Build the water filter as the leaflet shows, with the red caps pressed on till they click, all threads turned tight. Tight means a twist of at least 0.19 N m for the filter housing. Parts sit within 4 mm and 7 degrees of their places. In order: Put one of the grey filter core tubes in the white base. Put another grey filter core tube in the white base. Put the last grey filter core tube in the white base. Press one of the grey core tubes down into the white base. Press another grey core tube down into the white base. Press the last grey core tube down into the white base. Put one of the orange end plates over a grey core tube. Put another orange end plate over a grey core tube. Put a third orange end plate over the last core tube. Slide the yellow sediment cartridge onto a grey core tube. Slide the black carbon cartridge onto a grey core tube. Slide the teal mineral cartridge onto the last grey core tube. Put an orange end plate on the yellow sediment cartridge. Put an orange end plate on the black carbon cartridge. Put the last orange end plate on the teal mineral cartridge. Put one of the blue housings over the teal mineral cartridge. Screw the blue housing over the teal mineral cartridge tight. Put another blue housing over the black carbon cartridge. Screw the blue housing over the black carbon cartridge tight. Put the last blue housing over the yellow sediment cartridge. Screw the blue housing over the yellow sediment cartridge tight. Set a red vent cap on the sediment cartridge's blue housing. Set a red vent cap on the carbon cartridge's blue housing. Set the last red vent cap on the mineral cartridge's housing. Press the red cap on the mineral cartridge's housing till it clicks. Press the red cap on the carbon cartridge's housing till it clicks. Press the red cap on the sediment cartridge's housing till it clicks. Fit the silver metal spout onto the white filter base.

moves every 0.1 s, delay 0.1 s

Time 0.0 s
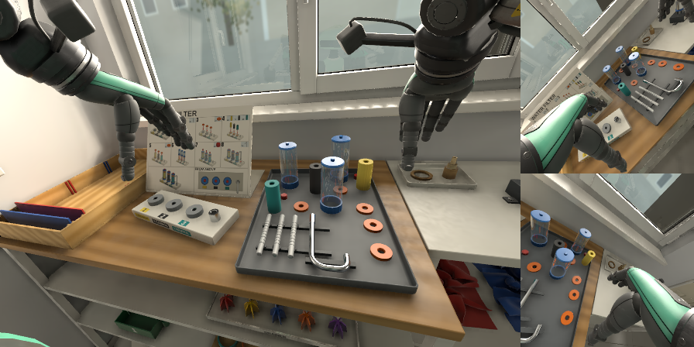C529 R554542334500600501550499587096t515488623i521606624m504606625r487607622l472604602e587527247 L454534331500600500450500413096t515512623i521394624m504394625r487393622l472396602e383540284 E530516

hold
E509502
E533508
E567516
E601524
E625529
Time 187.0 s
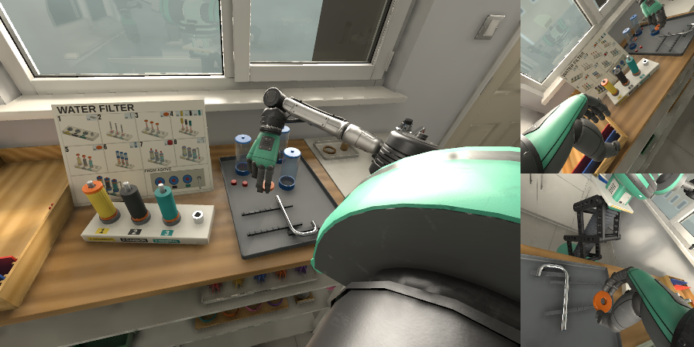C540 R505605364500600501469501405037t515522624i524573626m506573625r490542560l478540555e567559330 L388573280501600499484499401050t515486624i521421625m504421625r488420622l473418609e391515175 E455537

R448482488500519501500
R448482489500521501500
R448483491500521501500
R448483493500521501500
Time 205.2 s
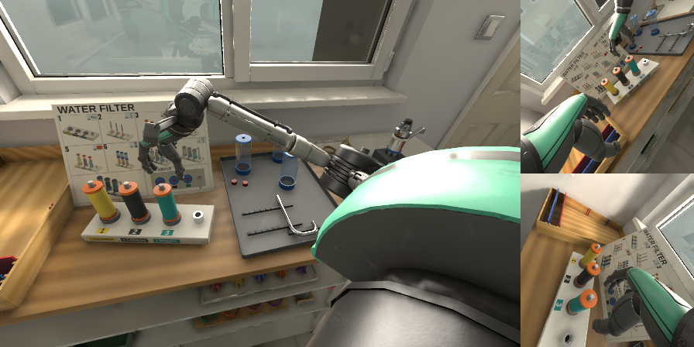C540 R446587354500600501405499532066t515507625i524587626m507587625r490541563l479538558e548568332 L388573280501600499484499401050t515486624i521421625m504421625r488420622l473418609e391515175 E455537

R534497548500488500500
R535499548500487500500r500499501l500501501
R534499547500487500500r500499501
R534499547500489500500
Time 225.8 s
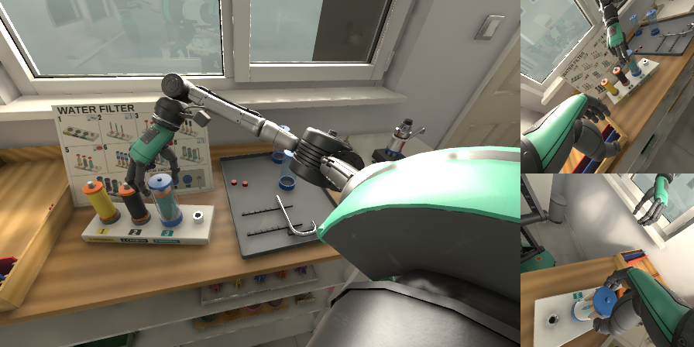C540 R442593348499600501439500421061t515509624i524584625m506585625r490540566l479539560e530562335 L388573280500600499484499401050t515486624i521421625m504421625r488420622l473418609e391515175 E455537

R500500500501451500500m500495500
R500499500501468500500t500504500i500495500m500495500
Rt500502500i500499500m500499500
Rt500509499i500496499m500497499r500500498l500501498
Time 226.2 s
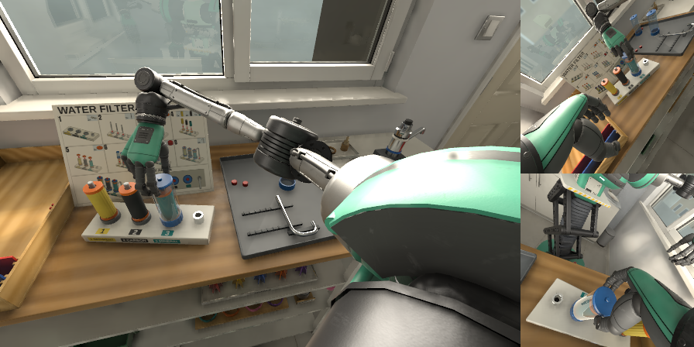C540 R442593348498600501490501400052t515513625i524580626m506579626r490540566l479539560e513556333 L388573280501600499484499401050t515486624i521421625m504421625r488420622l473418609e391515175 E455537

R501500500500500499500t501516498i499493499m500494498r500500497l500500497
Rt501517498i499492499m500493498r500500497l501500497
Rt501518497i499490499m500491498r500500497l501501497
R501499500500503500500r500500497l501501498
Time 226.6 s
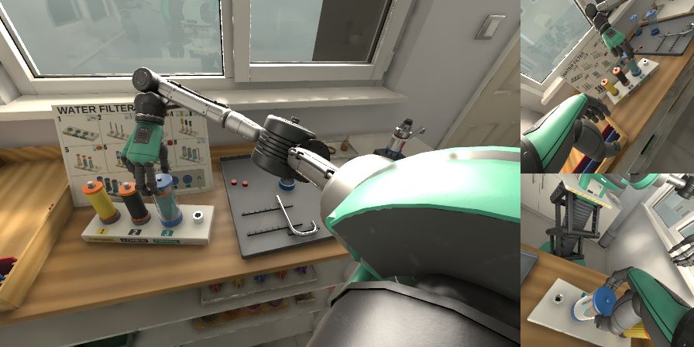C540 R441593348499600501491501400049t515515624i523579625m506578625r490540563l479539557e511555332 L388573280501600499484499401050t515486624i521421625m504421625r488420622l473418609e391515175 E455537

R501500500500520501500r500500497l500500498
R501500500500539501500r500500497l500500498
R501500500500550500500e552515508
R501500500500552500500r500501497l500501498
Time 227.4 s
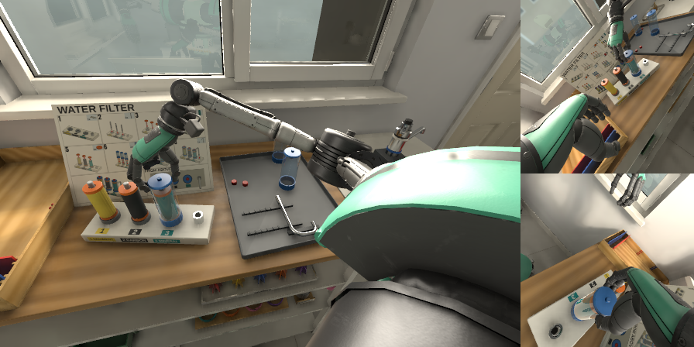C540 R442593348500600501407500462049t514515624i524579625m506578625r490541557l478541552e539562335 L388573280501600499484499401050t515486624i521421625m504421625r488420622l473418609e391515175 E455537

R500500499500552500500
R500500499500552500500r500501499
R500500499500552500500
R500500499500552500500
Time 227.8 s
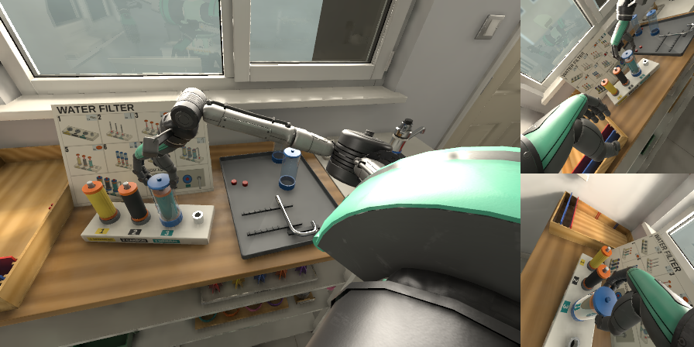C540 R442593348500600501406499534049t514515624i524579625m506578625r490542556l478542551e548561335 L388573280501600499484499401050t515486624i521421625m504421625r488420622l473418609e391515175 E455537

R500500499500552500500
R499500499501552499500t503513499i500493500m500494499e465508499
R499500500501552499500t501504500i500498500m500498500
R499499500500546499500t500499500i500501500m500501500
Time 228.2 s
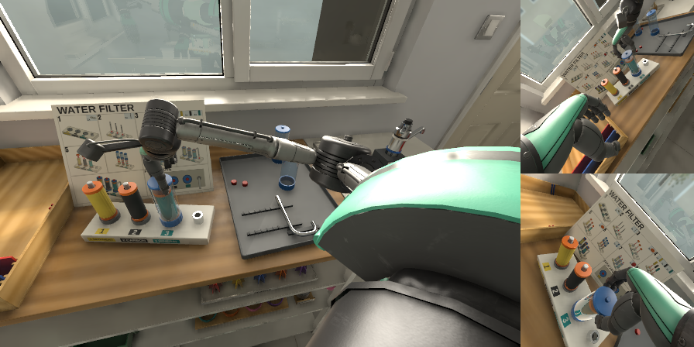C540 R442593348499600500452499588050t514514624i524579626m506578625r490542556l478542551e540565334 L388573280500600499484499401050t515486624i521421625m504421625r488420622l473418609e390515175 E455537

R499500499500512499500i500502500
R499500500501474499500t501499500i500502500m500502500
R501500501501453499500t501498500i500502500m500502500
R502499500500449499500t500496500i500504500m500504500r500499501l500499501e538487504
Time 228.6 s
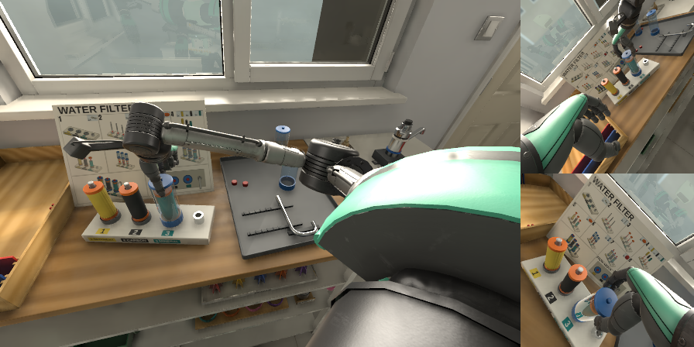C540 R442593348499600501454499589054t515512624i524581625m506580625r490542556l478542551e535566334 L388574280501600499484499401050t515486624i521421625m504421625r488420622l473418609e391515175 E455537

R502499500500448500500t500496500r500497503l500498504
R500499500500447500500t500498500r500499506l500499503
R500500501500447500500r500499505l501498503
R499499501499448500500l501499504
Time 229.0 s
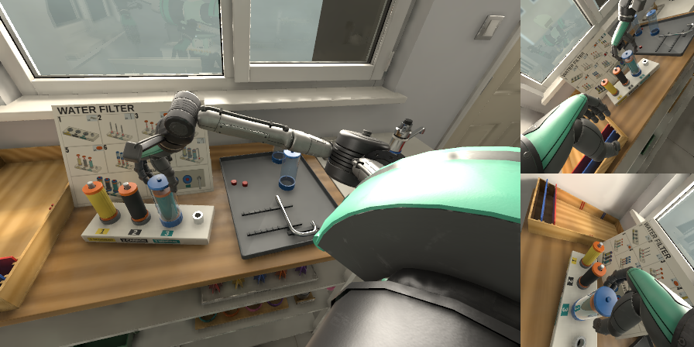C540 R442593348501600501406500535061t515508624i524585626m506584625r490540561l478540554e547562335 L388573280501600499484499401050t515486624i521421625m504421625r488420622l473418609e390515175 E455537

R500499501499448501500r500500502l501499504
R499499500499448501500r500500502l500501503
R500500500500448501500r500500502l500500502
R499499500500448500500r500500502
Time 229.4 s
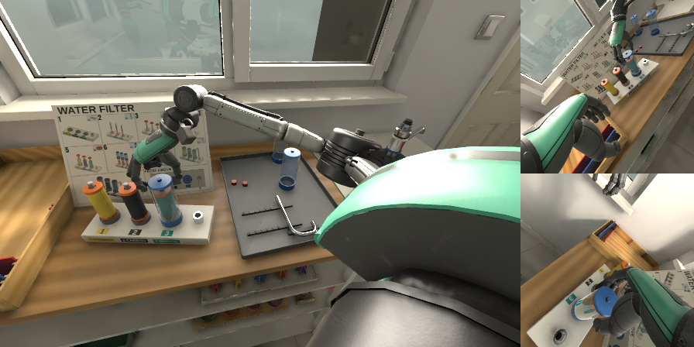C540 R442593348500600501407500464061t515509624i524585625m506584625r490540564l479539559e543561335 L388573280500600499484499401050t515486624i521421625m504421625r488420622l473418609e390515175 E455537

R499499500500448500500r500500502
R499499499500448500500t500504500i500497500m500497500
R500500500500448500500t500506500i500495500m500495500
R500500500501454500500
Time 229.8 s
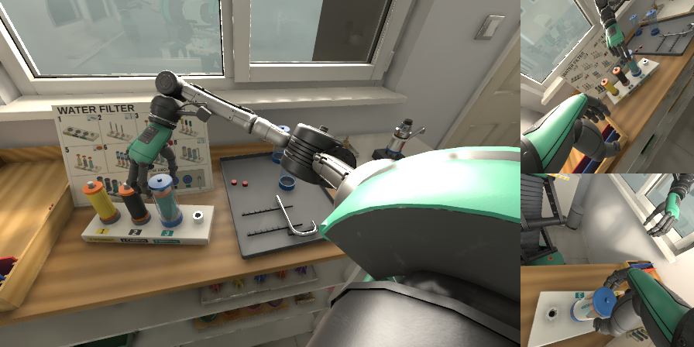C540 R441593348498600501455500411058t515510624i524583626m506583625r490540566l479539560e525560335 L388573280500600499484499401050t515486624i521421625m504421625r488420622l473418609e391515175 E455537

R500499500501488499500t500505500i500495500m501496500e489493499
R501500500501526499500i500499500m500499500
R502500500500548499500t501511499i499496499m500497499r500500497l501501498
R502499500500552500500t503518498i499493499m500494499
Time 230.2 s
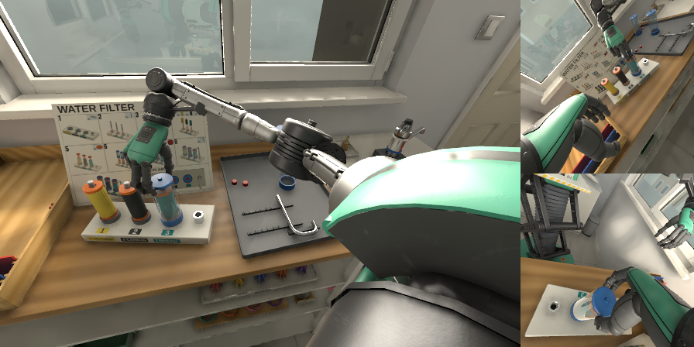C540 R442593348499600501457501410052t513513624i524580626m506579625r490540566l479539560e520558335 L388573280501600499484499401050t515486624i521421625m504421625r488420622l473418609e391515175 E455537

R501500500500553500500r500500497l501500497
R501500499500553500500t504518497i499490499m500491498r500500497l500500497
R501500499500553501500m500490498e542497499
R501500499500552501500r500500497l500500498
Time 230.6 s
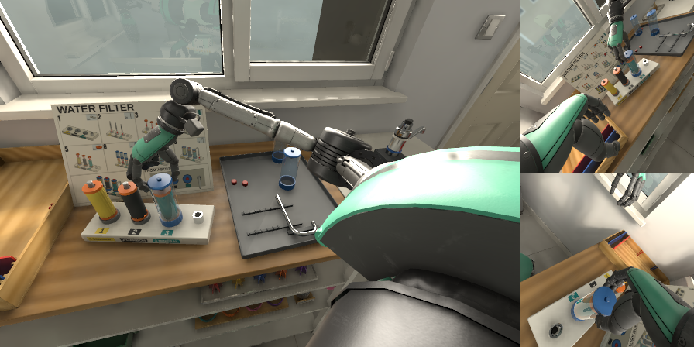C540 R442593348500600501408501462049t514515624i524579625m506579625r491540562l479539556e539562335 L388573280501600499484499401050t515486624i521421625m504421625r488420622l473418609e391515175 E455537

R501500499500552501500r500500497l500501498
R500500498500552500500
R500500498501553500500r500501498l500501498
R499500498501553500500
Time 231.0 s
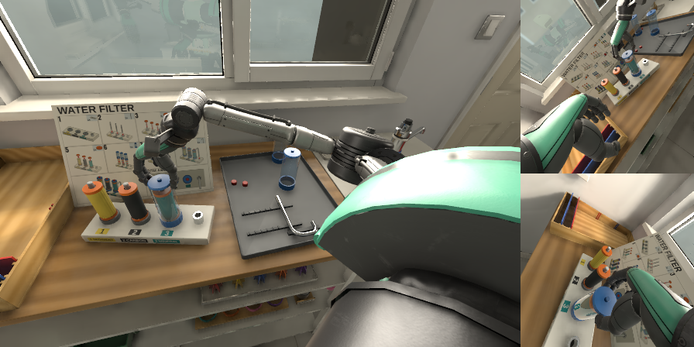C540 R442593348500600500406500533049t514515624i524579625m506579625r491540559l479540553e548560335 L388573280501600499484499401050t515486624i521421625m504421625r488420622l473418609e390515175 E455537

R499500499501553500500
R499500499500552500500t503513499i499493500m500493499r499501499l500500499
R499499499501552500500t501505500i500498500m500498500r499500500
R499499499501546500500t500499500i500501500m500501500r500500501l500500501e459507496
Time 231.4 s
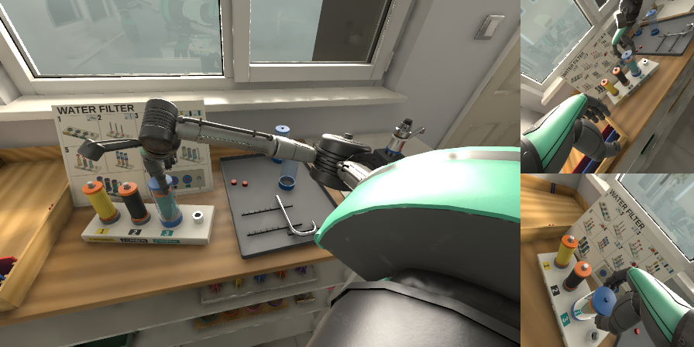C540 R442593348500600499452500588050t514514624i524579626m506578625r490541557l478541552e540564335 L388573280500600499484499401050t515486624i521421625m504421625r488420622l473418609e390515175 E455537

R499500499501512500500i500502500m500502500l500500501
R499500500501475500500t501499500i500502500m500502500
R500499500500454500500t501498500i500503500m500502500
R501498500500449500500t500496500i500504500m500504500
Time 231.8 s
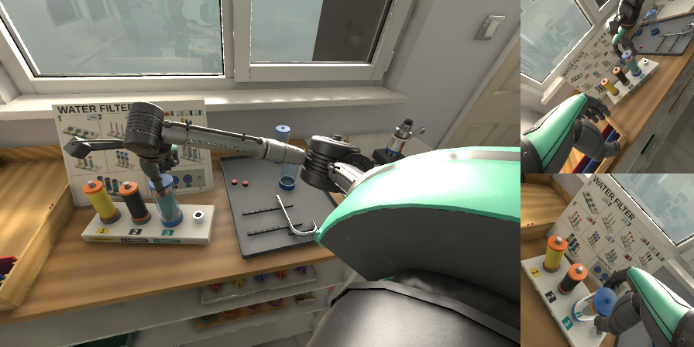C540 R442593348500600500454500589054t515512624i524581626m506581625r490541558l478541553e535565334 L388573280501600499484499401050t515486624i521421625m504421625r488420622l473418609e391515175 E455537

R501499500500447500500i500502500m500503500e533487502
R500499501500447501500i500501500r500500502l500500502
R499499501500448501500r500499504l500500503
R499498501500448501500t501500500r500499504
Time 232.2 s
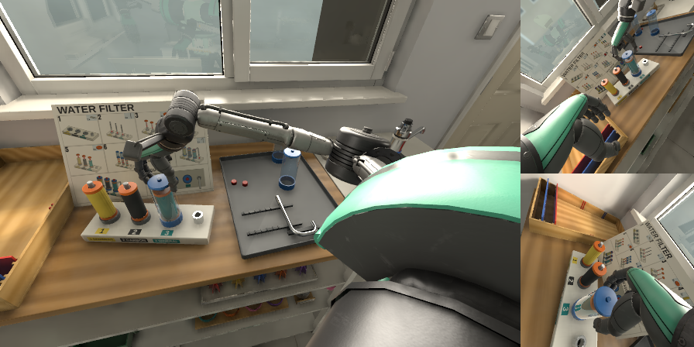C540 R442593348501600501406501535060t514509624i524584626m506584625r490541560l478541554e547560335 L388573280501600499484499401050t515486624i521421625m504421625r488420622l473418609e391515175 E455537

R500498501500448501500r500500504l501498503
R500498500499448501500r499501503l501498503
R500500500499448501500r500500502l501499503
R499499500500448501500r500500502
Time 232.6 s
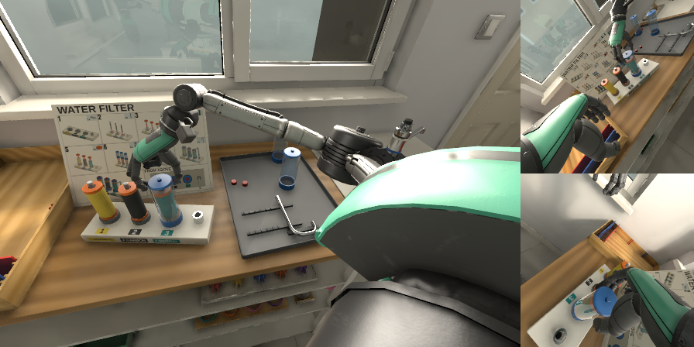C540 R442593348500600501407501463061t515509624i524584626m506584625r490541564l479539558e543560336 L388573280500600499484499401050t515486624i521421625m504421625r488420622l473418609e391515175 E455537

R499499500500448501500l500500501
R499499499500448500500t500503500i500498500m500497500
R500500499501448500500t500505500i500495500m500495500
R500500499501451500500t500505500m500495500
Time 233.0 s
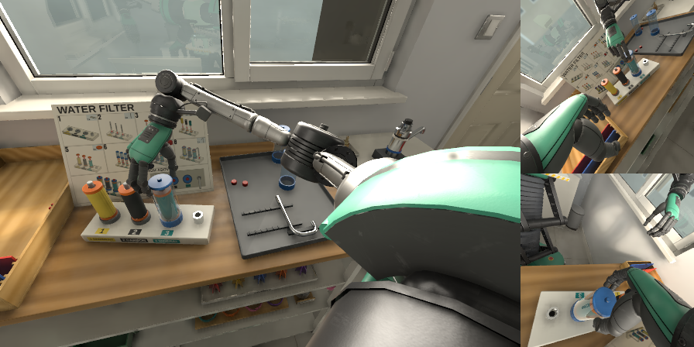C540 R442593348499600500455500411058t515510624i524583626m506583625r490540566l479539559e525559335 L388573280500600499484499401050t515486624i521421625m504421625r488420622l473418609e391515175 E455537

R500499500501468499500t500505500i500495500m500496500
R500499500i500499500m500499500
Rt499511499i500496499m500496499r500500498l500501498
Rt500517498i499493499m500493498r500500497l501500497
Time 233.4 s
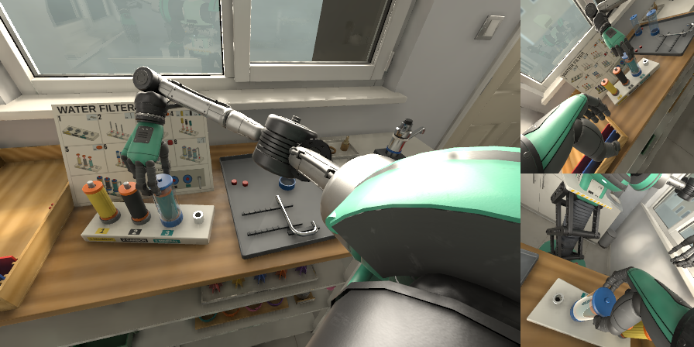C540 R442593348499600501491501400052t516513624i524580626m506579625r490540566l479539559e512555333 L388573280501600499484499401050t515486624i521421625m504421625r488420622l473418609e391515175 E455537

R500500500500503500500t500517498i499492499m500492498l501500497
R500500500500520500500t500518497i499491499m500490498r500500497l501501498e522504506
R500500500500539500500r500500497l500500498
R501500500500550500500l500500498
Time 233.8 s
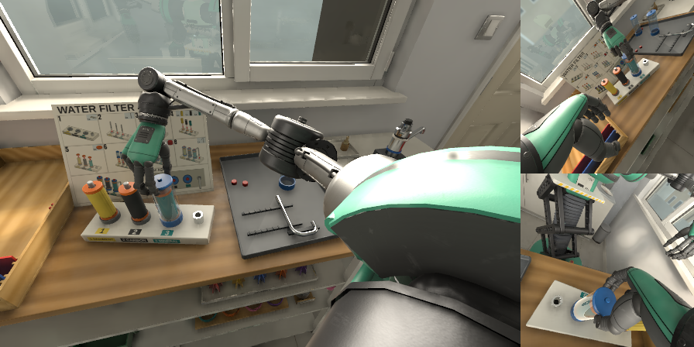C540 R442593348499600501473501404050t516514624i524579625m506579625r490540562l479540556e515556334 L388573280501600499484499401050t515486624i521421625m504421625r488420622l473418609e391515175 E455537

R501500500500550501500r500500497l500500498
R500499500500538501500
R500499500499526500500t502518497r500501497l500501498
R500500500499519500500
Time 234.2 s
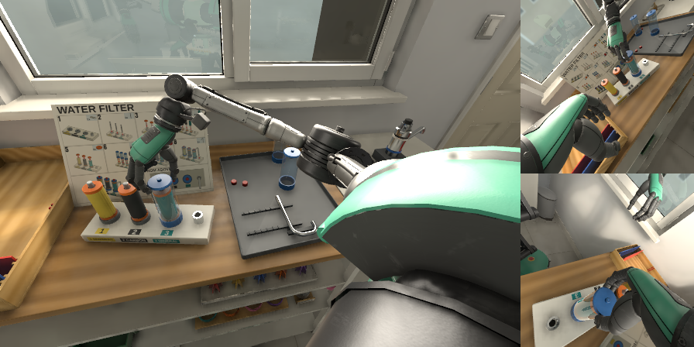C540 R442593348499600501423500436049t515514624i524578625m506579625r491540559l479540553e533561336 L388573280501600499484499401050t515486624i521421625m504421625r488420622l473418609e390515175 E455537

R500500500500517500500
R500499500501517500500r499501498l500501499
R500500500500520500500e516496500
R500500500500531500500
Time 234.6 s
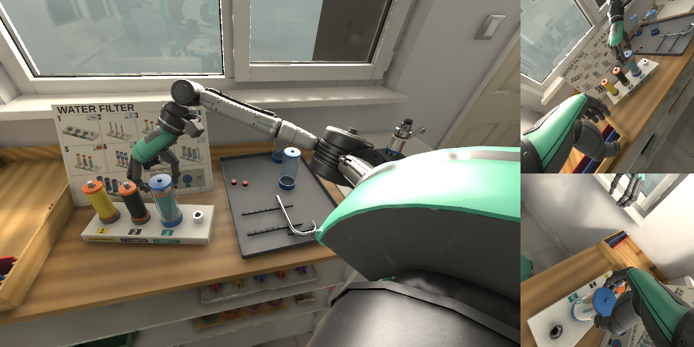C540 R442593348499600501410500457049t515514624i524578625m506578625r490541557l478541552e540561336 L388573280501600499484499401050t515486624i521421625m504421625r488420622l473418609e391515175 E455537

R500500500500543500500r500502499l500501499
R501500500500550500500
R500500500500552500500
R500500500500552500500
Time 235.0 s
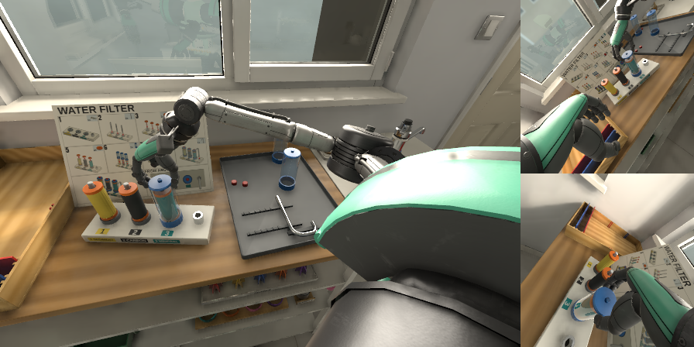C540 R442593348500600501401500516049t516515624i524579625m506579625r490543556l478542551e548559335 L388573280501600499484499401050t515486624i521421625m504421625r488420622l473418609e391515175 E455537

R500500500500552500500
R500500500500552500500
R500500500500553500500t502513498i499493499m500493498
R500500500500553500500t501505500i500498500m500498500
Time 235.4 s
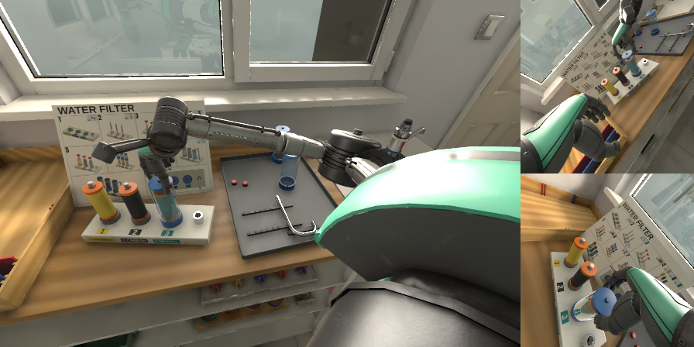C540 R442593348499600501437499578049t516514624i524579625m506579625r490543556l478542551e544562335 L388573280501600499484499401050t515486624i521421625m504421625r488420622l473418609e391515175 E455537

R500500500500546499500t500499500i500501500m500501500e459507497
R500500500500509499500t500499500i500502500m500502500
R500500500500470499500t500499500i500502500m500502500
R502499501500448499500t500498500i500503500m500502500
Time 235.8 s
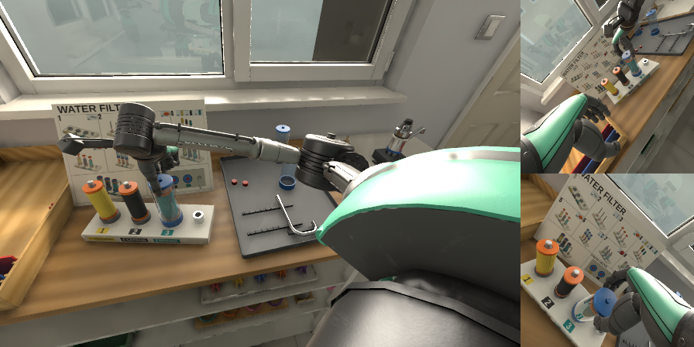C540 R442593348499600501468499595054t516512624i524580625m506580625r490543556l478542551e533564335 L388573280501600499484499401050t515486624i521421625m504421625r488420622l473418609e391515175 E455537

R503500500500443499500t499496500i500504500m500504500r500499501l500499501
R501499500500442500500t499497500r500499502l501497503e532487501
R500500500499442500500r500498506l501497504
R499499501499443500500r500499504l501499505
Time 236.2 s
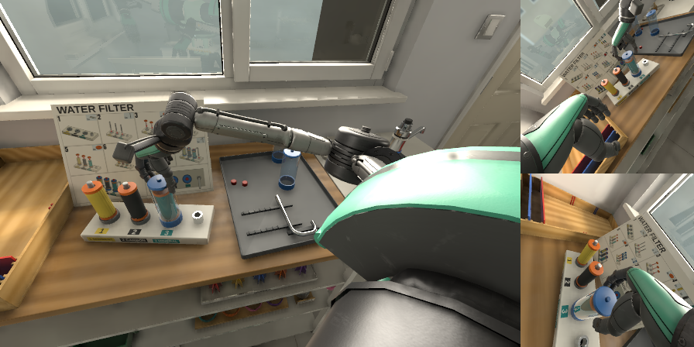C540 R442593348500600502410499544061t515509624i524584625m506584625r490542557l478540553e547560335 L388573280500600499484499401050t515486624i521421625m504421625r488420622l473418609e390515175 E455537

R499499501499443501500r500499507l500500504
R499498501499443501500t500501500r500499505l500500502
R499498500499443501500l500500502
R499499499499442501500r500500502
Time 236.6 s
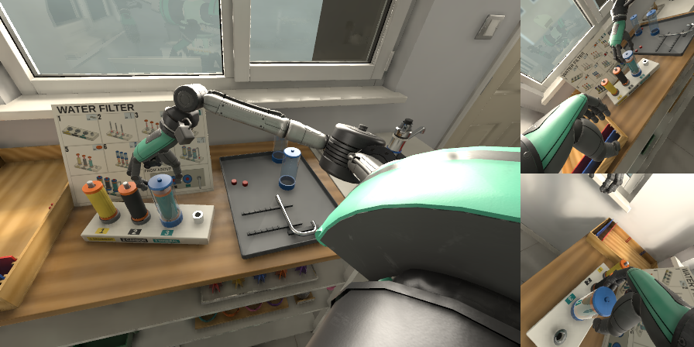C540 R442593348500600502406501466061t515509624i524584625m506584625r490540565l478539557e544559336 L388573280501600499484499401050t515486624i521421625m504421625r488420622l473418609e391515175 E455537

R499499499500442500500t500502500i500498500m500498500l501500502
R500499499500442500500t500505500i500495500m500495500
R500499499500447500500t500505500i500495500
R500499499500483500500t500505500i500495500m500495500e483492498
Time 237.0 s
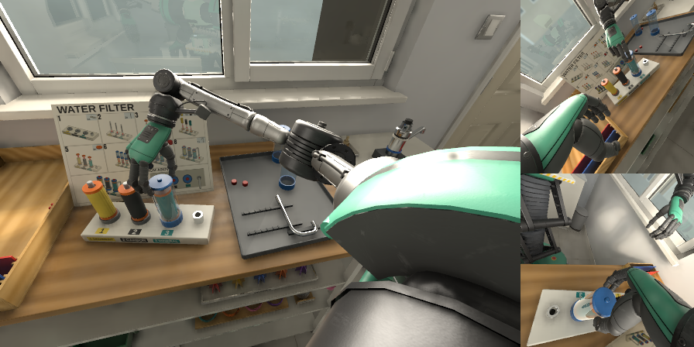C540 R442593348498600501460500408055t515512624i524581625m506581625r490541566l479539559e525558335 L388573280500600499484499401050t515486624i521421625m504421625r488420622l473418609e391515175 E455537

R500500500501526499500t499500500i500499500m500498500
R502500501501551499500t499507500i500498500m500498500r500500499
R503500500500557500500t502513499i499494500m500496499r500500497l500500498
R502500500500559500500t504518498i499492499m500493498
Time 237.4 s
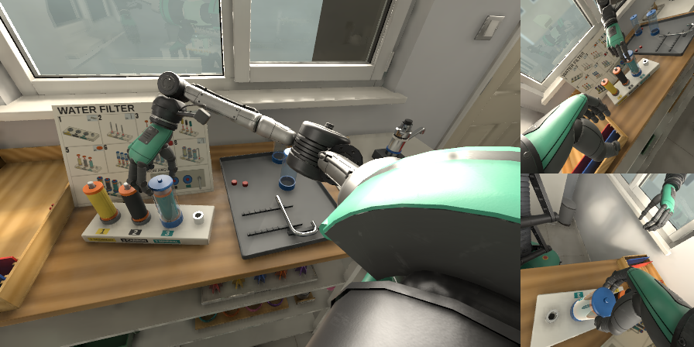C540 R441593348500600502432501427051t513513624i524579625m506579625r490541566l479539559e528559336 L388573280501600499484499401050t515486624i521421625m504421625r488420622l473418609e390515175 E455537

R500500500500559501500i499491499m500491498r500500497l501500497e547496500
R500500500500558501500t508517498i498489499m499488498r500500497
R501500500500556501500r500500497l501500498
R500500500500486500500t513518498m499490498r500500497l500500498
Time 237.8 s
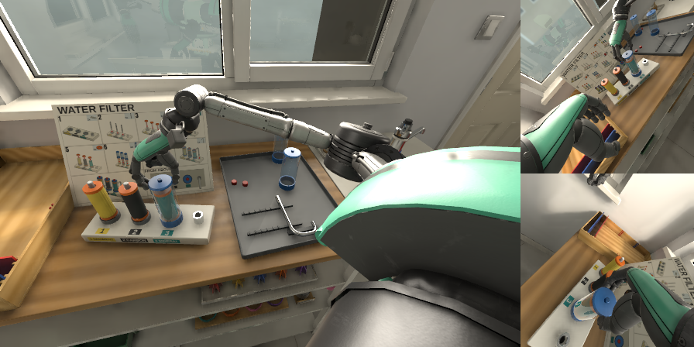C540 R442593348500600501400500498048t509515624i525578626m507579625r490540562l479539556e546558336 L388573280501600499484499401050t515486624i521421625m504421625r488420622l473418609e391515175 E455537

Rt515517497r500500497l500500498
hold
Rt505517497i499488498m500492498r500501497l500501498
Rt499518497m500494498
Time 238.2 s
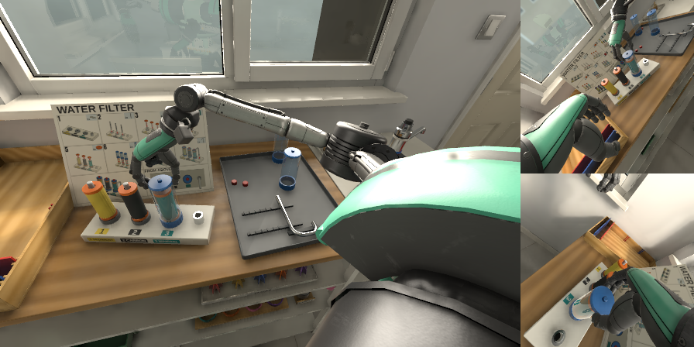C540 R442593348500600501403500478048t521515624i523580626m505576625r491540559l479540553e545558335 L388573280501600499484499401050t515486624i521421625m504421625r488420622l473418609e391515174 E455537

R501500495500501500500
R501500496500505500500t499517497r499501499l500501499
R501500496500509500500
R501500497500511500500
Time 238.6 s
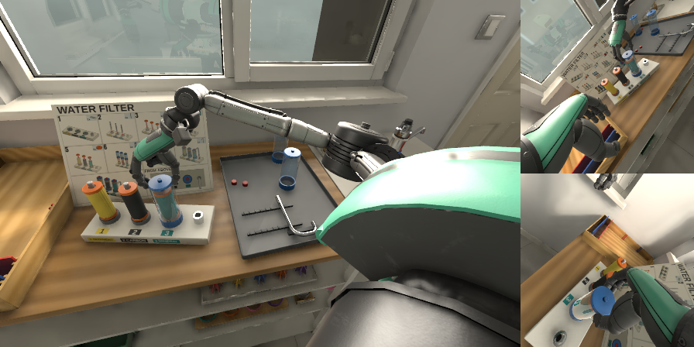C540 R442593349500600502401500483048t517515624i523579625m505577625r490542557l479541552e546558336 L388573280501600499484499401050t515486624i521421625m504421625r488420622l473418609e391515175 E455537

R501500497500511500500m501493498r500501499l500501499
R500500498500512500500
R500500498500511500500
hold
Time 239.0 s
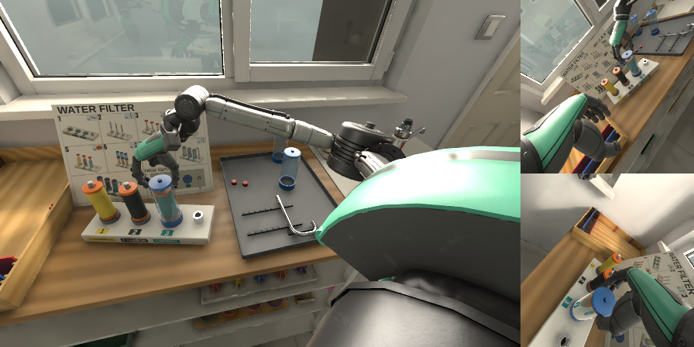C540 R442593348500600502400500500048t512515624i524578625m506578625r490542556l478542551e548558336 L388573280501600499484499401050t515486624i521421625m504421625r488420622l473418609e391515175 E455537

Rt510518498i499490499m500491498r500501500
hold
Rt512518498
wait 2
R501499498t508512499i498493499m499494499
R501499497t502503500i500498500m500499500
R501498496500500500500t500499500i500501500m500501500
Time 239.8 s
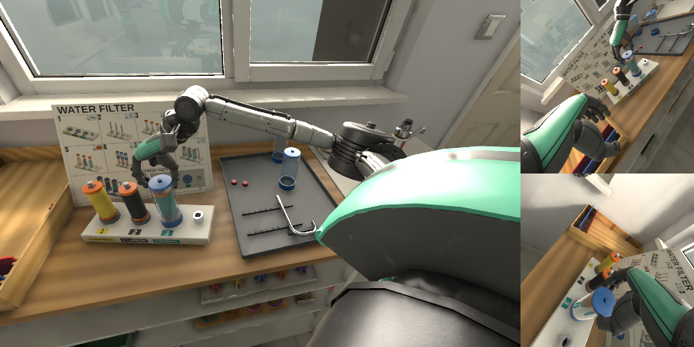C540 R442593348500600502400500502049t511515624i524578626m506578625r490543556l478542551e548558336 L388573280501600499484499401050t515486624i521421625m504421625r488420622l473418609e391515175 E455537

R501498496t501499500i500501500m500501500
Rt501498500i500502500m500502500
R500496498t501498500i500502500m500502500
R500488499t502494500i500506500m500506500r500499502l500499501
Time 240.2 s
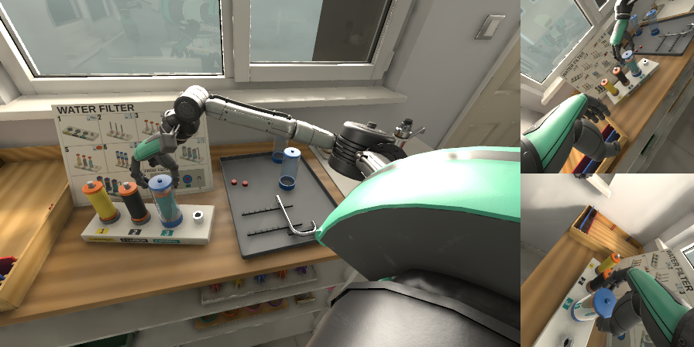C540 R442592347500600502400500502054t511512624i525581626m506581625r490543556l478542551e548558336 L388573280501600499484499401050t515486624i521421625m504421625r488420622l473418609e391515175 E455537

R500480500t502497500i500503500m500503500r500500503
R503480502500499500500t503495500i499505500m500505500r500498505l501498505 L500500500
R507484505500497500500r500499503l500499503
R518489514500494500500r500497504l501499506
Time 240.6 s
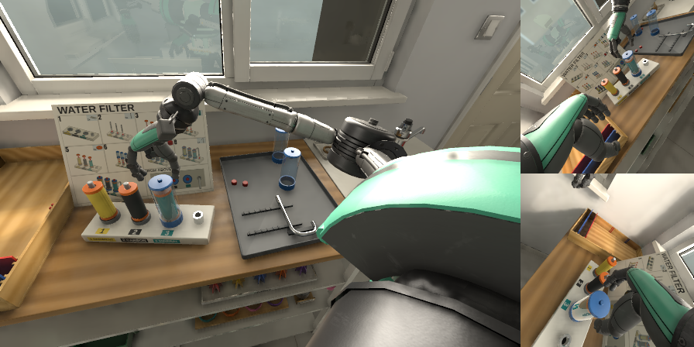C540 R443585348500600502400500501064t513508624i524586626m506586625r490542560l478540554e548556336 L388573280501600499484499401050t515486624i521421625m504421625r488420622l473418609e391515175 E455537

R528492523500491500500r500498504
R536496531500489500500l501499504
R540497536500487500500t501500501r500500502
R543499537500486500500r500500502
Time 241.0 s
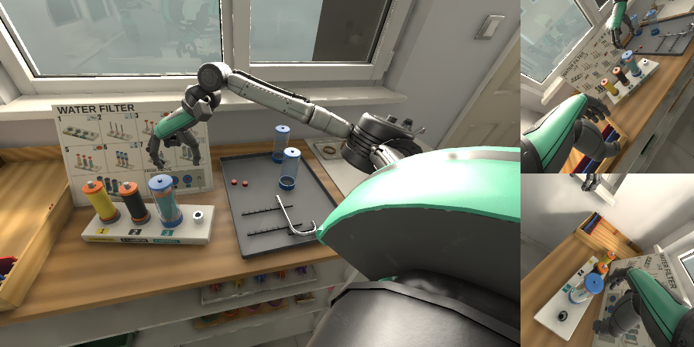C540 R454583357499600502401500488067t514506624i524587626m506588625r490539564l479539559e554554336 L388573280501600499484499401050t515486624i521421625m504421625r488420622l473418609e391515175 E455537

R545500535499486500500t501500500r500501501
R547501531500486499500
R548502528500486499500
R549504526500486500500
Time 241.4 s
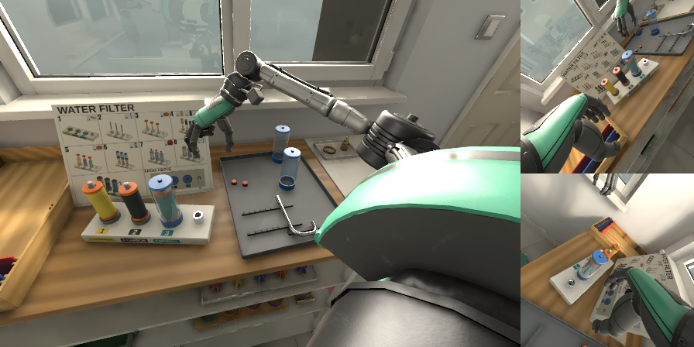C540 R473583371499600502405500468067t515506624i524587626m506588625r490540566l479539559e561552334 L388573280501600499484499401050t515486624i521421625m504421625r488420622l473418609e391515175 E455537

R550504525500487500500
R551505523500489499500e510493497
R552505522500493499500e512492496
R552506521e514492495
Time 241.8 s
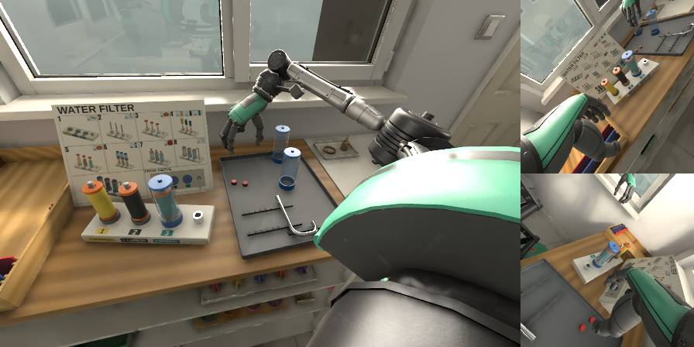C540 R494585381499600501412500453067t515506624i524587626m506588625r490540566l479539559e566550333 L388573280501600499484499401050t515486624i521421625m504421625r488420622l473418609e391515175 E455537

R552507520
R552506519
R551507518
R546508516
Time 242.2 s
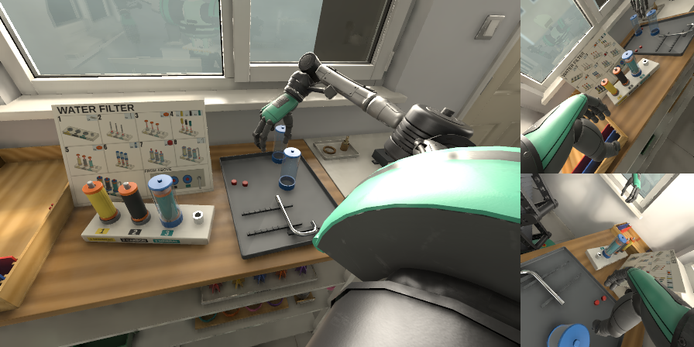C540 R515588389499600501412500452067t515506624i524587626m506588625r490540566l479539559e571547330 L388573280501600499484499401050t515486624i521421625m504421625r488420622l473418609e391515175 E455537

R538508513
R524509508
R512509503
R503506500
